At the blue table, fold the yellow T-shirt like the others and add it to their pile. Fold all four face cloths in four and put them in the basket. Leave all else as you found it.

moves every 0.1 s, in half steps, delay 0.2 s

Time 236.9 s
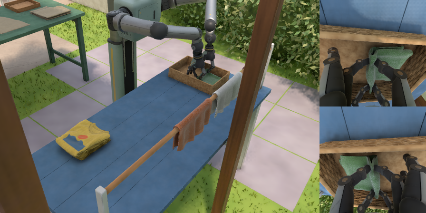C538 R573774681514599502422510561003t500486644i523578645m500508645r477578645e503677645 L590773703501599486579490440006t500511643i523414642m500488645r477415642e593666779

R497512502501500502500 L497512502
R498508501
L498504501
hold
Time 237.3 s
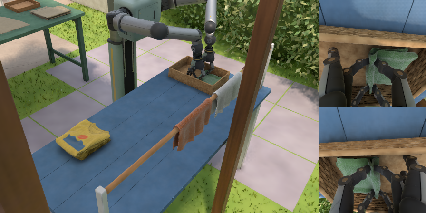C538 R572776681513599503421509561003t500487644i523578645m500508645r477578645e503677646 L590775703500599486579491440006t500511643i523414642m500488645r477415642e593668778

hold
R498502501
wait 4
R500504500
hold
hold
hold
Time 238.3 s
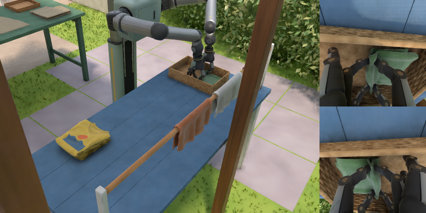C538 R573776681513599503421509561003t500487644i523578645m500508645r477578645e504678646 L590775703500599486579491439006t500511643i523414642m500488645r477414642e593668778

R494502502 L497502502
R492502503 L495502503t500492497m500515494
R493500505t500508497i500507497m500490496r500507497 L493502505t500494498m500512495
R495500503t500502499i500517491m500499500r500517491 L493500505i500497498m500511496r500496497
R495500503t500496501i500519489m500508502r500518489 L493500505t500497499i500496497m500508497
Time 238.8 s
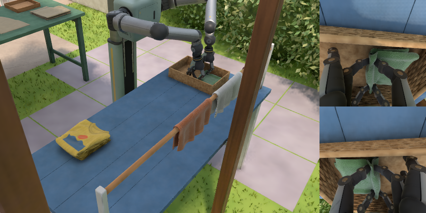C538 R572776681513599503421509561004t500487644i523579645m500508645r477579645e503678645 L589775704500599486579491439006t500511643i523414642m500488646r477414642e593668778

R493502505t500498501i500516490m500506502r500518487 L493500505t500502500i500489492m500502499r500488492
R493500505t500494500i500510492m500509501 L493500505t500508501m500495500r500482486
R493500505t500498500i500507494m500504500 L493500505t500505502i500484487m500497501
R493500505501500502500t500495500m500505500 L492500506501500502500t500508501i500489491m500494501r500489491
